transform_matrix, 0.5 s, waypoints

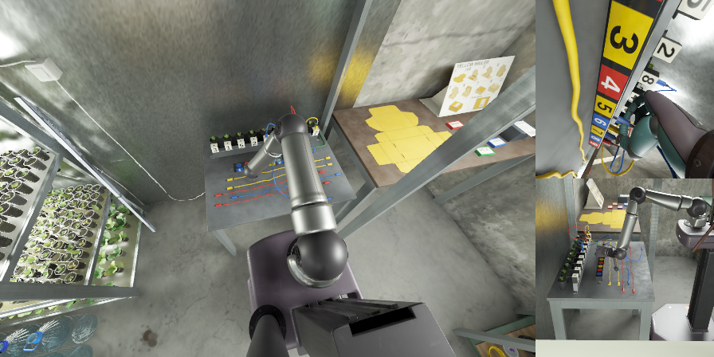R 629 -73 59, 8 -95 -32, 99 9 -4, 1, tips 19 35 106, 18 57 108, 6 46 62, -10 44 55, -23 42 50. Base. Head -12 58. Camera 10 139 855, 52 -11 -85, -21 -98 0
matrix: -0.066 0.995 0.078 0.629 0.312 0.095 -0.945 -0.073 -0.948 -0.038 -0.316 0.059; gripper: 0.001; thumb: 0.019 0.035 0.106; index: 0.018 0.057 0.108; middle: 0.006 0.046 0.062; ring: -0.010 0.044 0.055; little: -0.023 0.042 0.050
base: 0.000 0.000 0.000
head: -0.217 1.013

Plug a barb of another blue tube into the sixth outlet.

matrix: -0.071 0.995 0.077 0.627 0.313 0.096 -0.945 -0.073 -0.947 -0.042 -0.318 0.051; gripper: 0.000; thumb: 0.022 0.061 0.089; index: 0.025 0.032 0.087; middle: 0.006 0.046 0.063; little: -0.022 0.042 0.050
